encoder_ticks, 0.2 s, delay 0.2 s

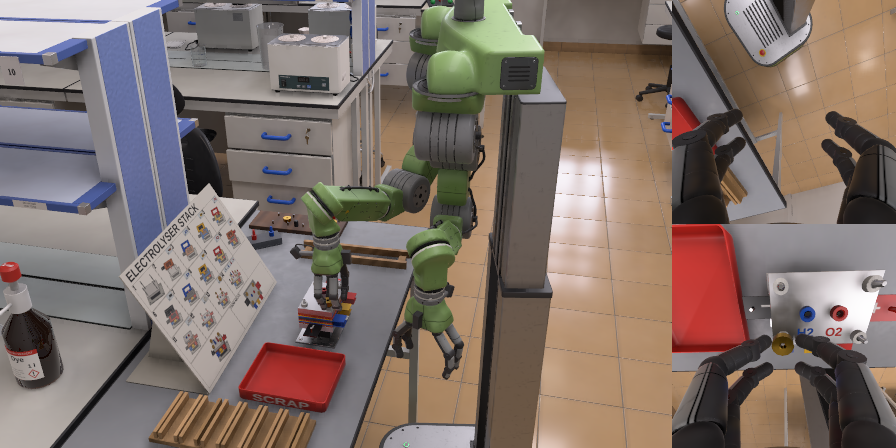R joints -51 -6 47 71 66 -150 -144, 323 131 122, -7 2 -100, -20 -98 0, 26, tips 18 -21 146, 18 21 147, -18 20 146, -18 -21 146. L joints 78 -59 47 123 58 -145 -54, 113 348 131, 0 0 -100, -83 56 0, 93, tips 18 54 147, 18 -54 147, -18 -55 146, -18 55 147. Torso joints 827. Base. Camera 180 1517 1076, 8 -88 -48, -100 -8 -4
1464,1975,2584,2860,2795,342,415,26,18,-21,146,18,21,147,-18,20,146,-18,-21,146,2932,1372,2588,3450,2704,400,1434,93,18,54,147,18,-54,147,-18,-55,146,-18,55,147,827,0,0,2048

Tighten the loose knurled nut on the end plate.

1459,1977,2576,2869,2818,310,311,25,18,-21,147,18,21,147,-18,21,146,-18,-21,146,2932,1372,2588,3450,2704,400,1434,93,18,54,147,18,-55,147,-18,-55,146,-18,55,146,827,0,0,2048
